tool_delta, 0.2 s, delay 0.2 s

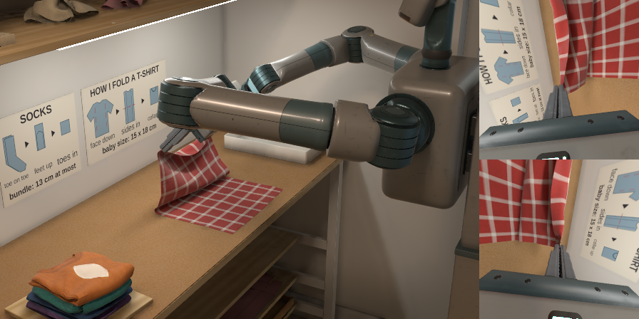R -85 721 2055, -60 71 35, -62 -70 36, 3. L -209 681 1792, -61 71 35, 62 70 -35, 1. Base. Camera 892, 0 37 93, 100 1 0

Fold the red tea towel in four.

R500539517500500500497 L501463526499500501499 B500500500
